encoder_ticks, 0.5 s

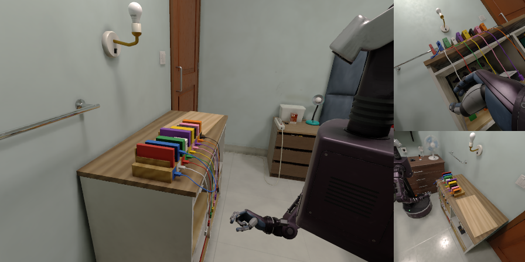R joints 11 49 -83 91 63 59 42, 330 -89 618, 34 93 -13, 90 -29 34, 21, tips 12 22 105, 20 56 106, 5 57 105, -8 33 56, -18 33 50. Torso joints 508. Base. Camera 54 476 1214, 61 -71 -34, -75 -66 3
2172,2610,1103,3084,2765,2720,2530,21,12,22,105,20,56,106,5,57,105,-8,33,56,-18,33,50,508,0,0,2048

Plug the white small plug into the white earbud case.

2034,2370,1230,2869,3029,2832,2495,22,13,22,105,20,56,106,6,57,105,-8,33,55,-18,33,50,508,0,0,2048
